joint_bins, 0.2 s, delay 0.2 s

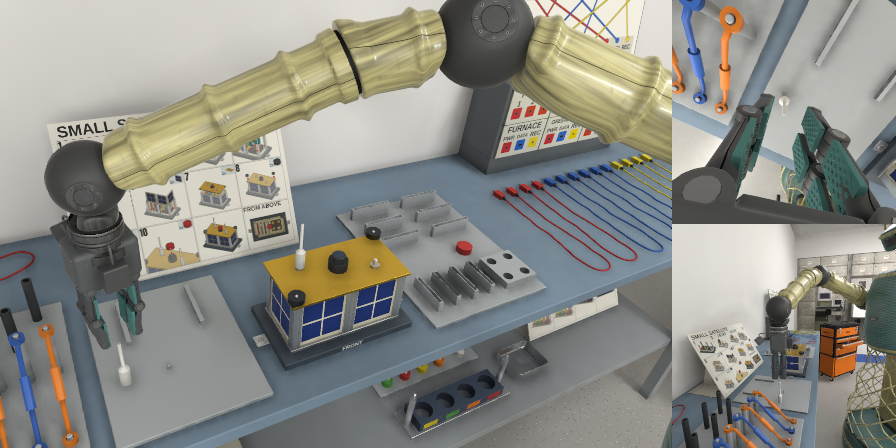R joints 109 -15 44 54 -41 -66 65, 856 269 937, 0 0 -100, -27 -96 0, 32. Torso joints 656. Camera 333 580 1518, 42 -70 -57, -82 -56 9

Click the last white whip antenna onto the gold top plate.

123 128 127 128 125 132 129 72 128
